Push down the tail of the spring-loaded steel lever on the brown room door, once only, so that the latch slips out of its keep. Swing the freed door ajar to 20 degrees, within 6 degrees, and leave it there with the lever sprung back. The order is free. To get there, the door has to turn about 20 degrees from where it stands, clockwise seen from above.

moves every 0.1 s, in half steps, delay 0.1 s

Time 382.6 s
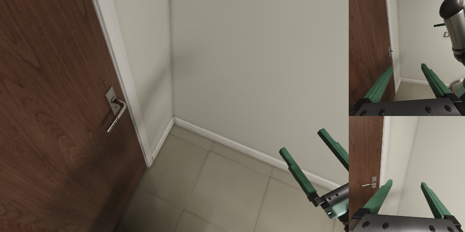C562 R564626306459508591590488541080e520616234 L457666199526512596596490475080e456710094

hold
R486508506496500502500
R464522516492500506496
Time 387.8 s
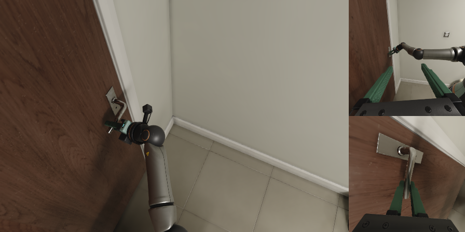C562 R442711355430556544558581490016e500681260 L457666198526512596596490475080e456710094

R506538514534502482500
R508536516534502482500
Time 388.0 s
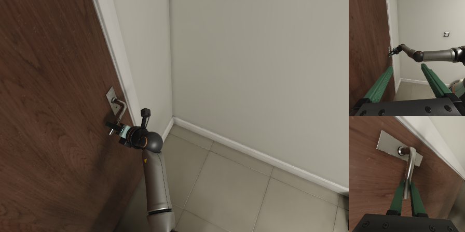C562 R442714356433554551562578500016e498685257 L457666198526512596596490475080e456710094

R510536518534502482500
R512534518532502480500
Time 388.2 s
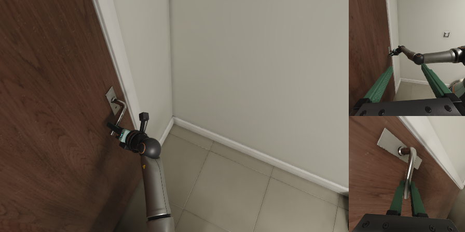C562 R442716357436550558566574509016e498689254 L457666198526512596596490475080e456710094

R512532520530502482500
R512528518526502484500
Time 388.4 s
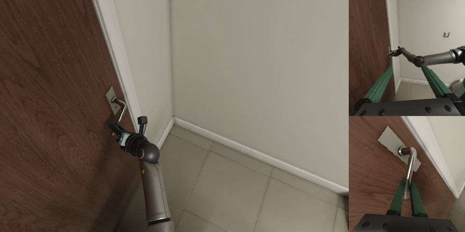C562 R443718359439546564570569517016e498693252 L457666198526512596596490475080e456710094

R512524516520502486500
R510520514512502490500
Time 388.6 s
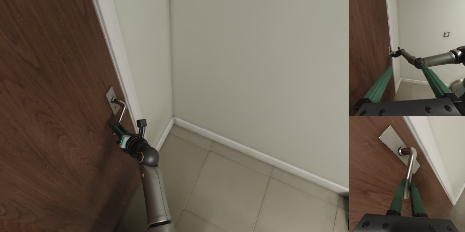C562 R444720360441543568573564524016e499697251 L457666198526512596596490475080e456710094

hold
hold
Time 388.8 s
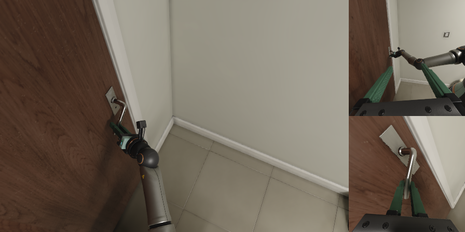C562 R444720360441542569573563525016e499698251 L457666198526512596596490475080e456710094

hold
Re496490500
Re488468498
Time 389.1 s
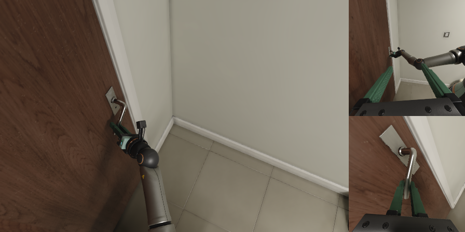C562 R444720360441542569574563525016e499698251 L457666198526512596596490475080e456710094

R508514510502502494500e488460500
R510514510e490456502
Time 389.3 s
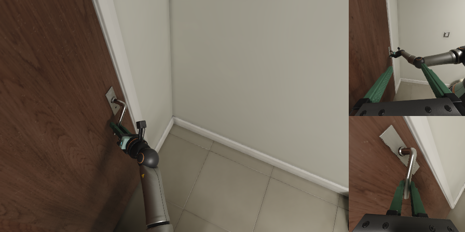C562 R444720360441542569574563525016e498694250 L457666198526512596596490475080e456710094

Re492454504
Re496458506
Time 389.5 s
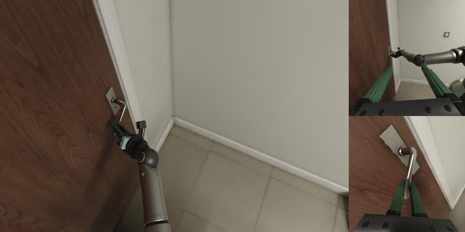C562 R443720360441542569574563525016e496689250 L457666198526512596596490475080e456710094

R510514510e498456512
Re500458516
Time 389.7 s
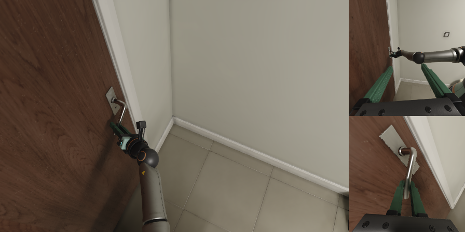C562 R443720360441542569574563525016e496684251 L457666198526512596596490475080e456710094

R510516510e504456514
Re504460516
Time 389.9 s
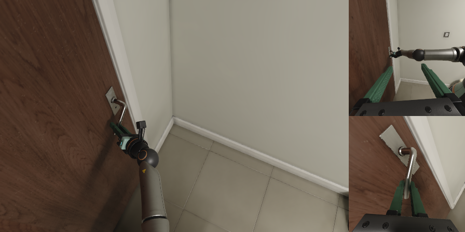C562 R443720360441541569574563525016e495679252 L457666198526512596596490475080e456710094

R510516510500502494500e508464522
R514516508e508468514
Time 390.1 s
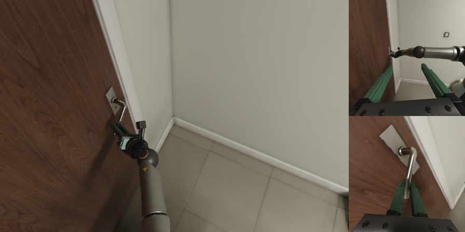C562 R443720360441541569574563526016e496674253 L457666198526512596596490475080e456710094

R522516502500504494500e502480500
R536516494498506496500e496486484
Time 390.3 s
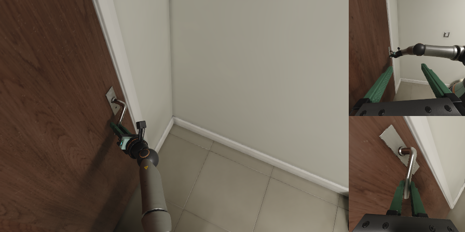C562 R444720360441541569574563525016e497670254 L457666198526512596596490475080e456710094

R550512479492510498500
R560508469486512502500
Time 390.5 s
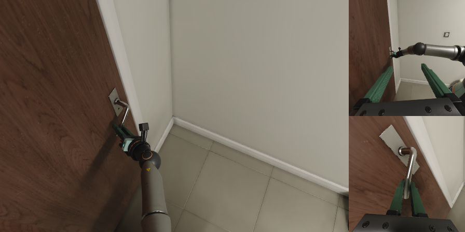C562 R447720358442542570574563523016e496669252 L457666198526512596596490475080e456710094

R566502457478514508500
R567500449472514512500e506432470
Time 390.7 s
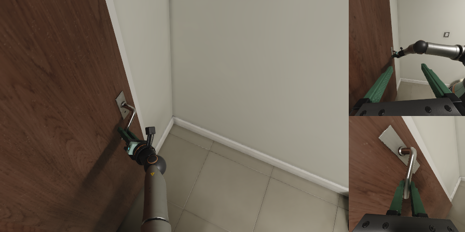C562 R454718352445545570572568513016e495661246 L457666198526512596596490475080e456710094

R571498443470514514500
R573498439470516514500
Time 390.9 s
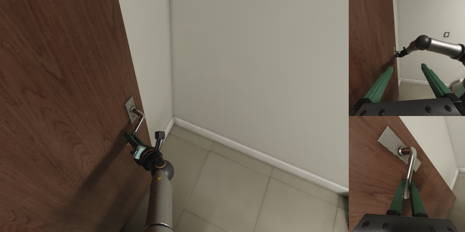C562 R460717347445548568569572504016e495657244 L457666198526512596596490475080e456710094

R573498435470516516500
R569498435472516518500e522438474
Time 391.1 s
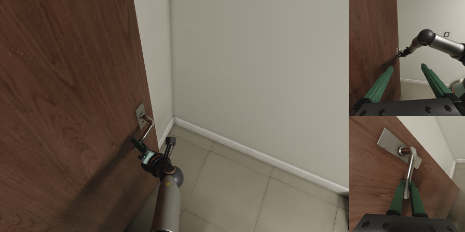C562 R467714340446552566564576493016e496649240 L457666198526512596596490475080e456710094

R561498439472514518500
R553498445472514518500e534436492
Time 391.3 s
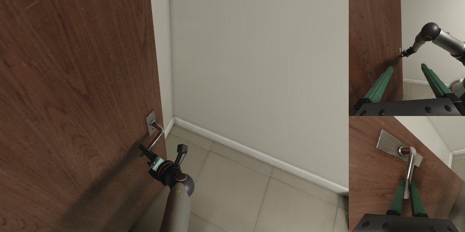C562 R474712333446554565558580482016e499643236 L457666198526512596596490475080e456710094

R544500456476512514500e532448496
R536504464482510512500e524466494
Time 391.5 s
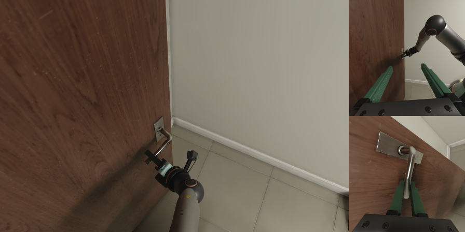C562 R479710327445555563551581473016e502635234 L457666198526512596596490475080e456710094

R528508472486508510500
R522508478486506508500
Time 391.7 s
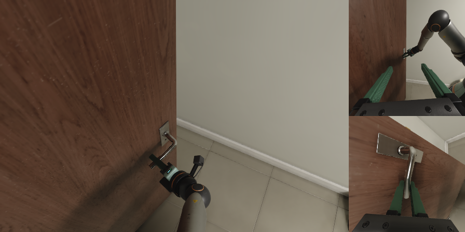C562 R483709322445556562547582467016e506630231 L457666198526512596596490475080e456710094

R514508486486504508500
R510510492488502506500
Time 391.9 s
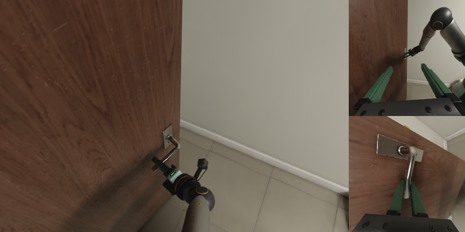C562 R484708321444556561544582465016e507629231 L457666198526512596596490475080e456710094

R506512498492502504500
hold
